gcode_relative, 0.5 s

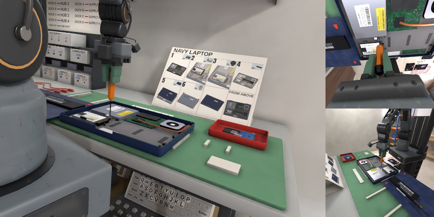R 418 200 152, 0 1 -100, 27 -96 0, 18. Base. Camera -6 -317 257, 78 57 -27, 62 -78 12

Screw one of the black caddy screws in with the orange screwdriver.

G91 G1 X0.6 Y2.6 Z-4.5 A-0.1 B0.0 C-50.2 S8.4
